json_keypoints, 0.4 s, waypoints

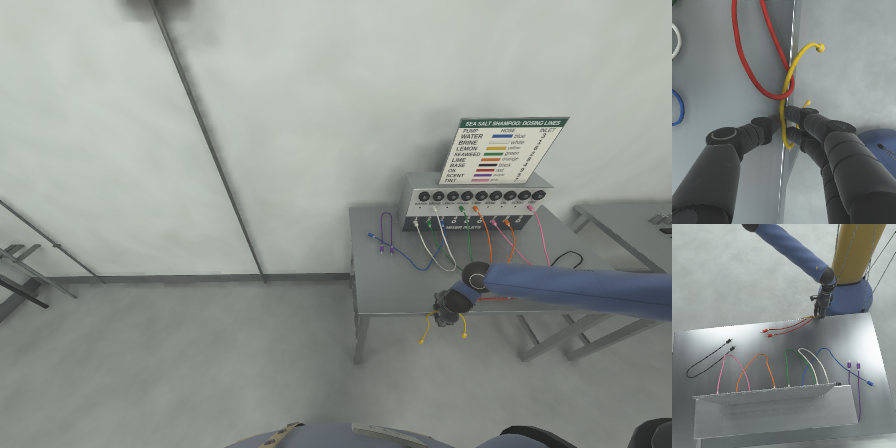R 554 -432 868, 31 -18 -93, -95 -1 -31, 2, tips 0 -14 178, 15 8 179, -15 12 178. Base. Camera 137 -10 1749, 73 -1 -68, -1 -100 0
{"arm": {"points": [517.2, -410.9, 980.0, 564.5, -432.1, 871.3, 544.1, -432.3, 864.6], "thumb": [0.0, -13.8, 177.7], "index": [15.2, 8.0, 179.0], "middle": [-15.2, 12.4, 178.0]}, "base": [0.0, 0.0, 0.000]}

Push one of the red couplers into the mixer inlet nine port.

{"arm": {"points": [517.5, -411.1, 977.4, 563.3, -432.4, 868.1, 544.3, -432.6, 862.0], "thumb": [0.0, 6.6, 168.7], "index": [15.2, -8.0, 172.6], "middle": [-15.2, -1.3, 173.1]}}
